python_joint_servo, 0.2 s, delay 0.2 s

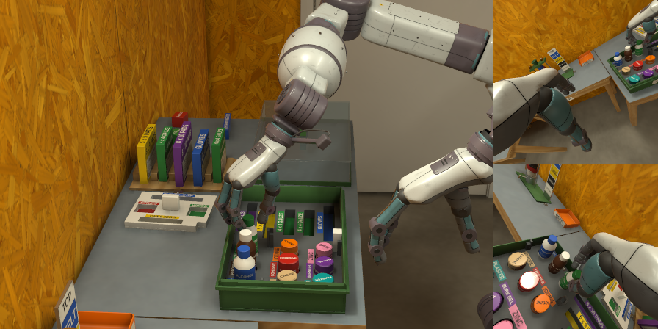R joints 144 21 -105 100 68 -60 66, 793 119 113, 3 -2 -100, 93 37 3, 30, tips 21 32 153, 30 83 154, 6 84 155. L joints 139 97 -71 124 89 -84 27, 544 500 273, 0 0 -100, -100 0 0, 119, tips 21 14 152, 30 -130 154, 6 -130 154. Torso joints 274. Base. Camera 848 1505 913, -3 -90 -44, -100 5 -2
right.servo_j([2.508, 0.370, -1.835, 1.744, 1.194, -1.049, 1.150])
right.gripper.move(0.030)
right.move_thumb(0.021, 0.032, 0.153)
right.move_index(0.030, 0.083, 0.154)
right.move_middle(0.006, 0.084, 0.155)
left.servo_j([2.424, 1.690, -1.240, 2.158, 1.560, -1.465, 0.476])
left.gripper.move(0.119)
left.move_thumb(0.021, 0.014, 0.152)
left.move_index(0.030, -0.130, 0.154)
left.move_middle(0.006, -0.130, 0.154)
torso.move(0.274)
base.move(0.000, 0.000, 0.000)

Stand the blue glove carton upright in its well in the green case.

right.servo_j([2.521, 0.392, -1.817, 1.745, 1.227, -1.049, 1.098])
right.gripper.move(0.035)
right.move_thumb(0.021, 0.029, 0.153)
right.move_index(0.030, 0.087, 0.154)
right.move_middle(0.005, 0.087, 0.155)
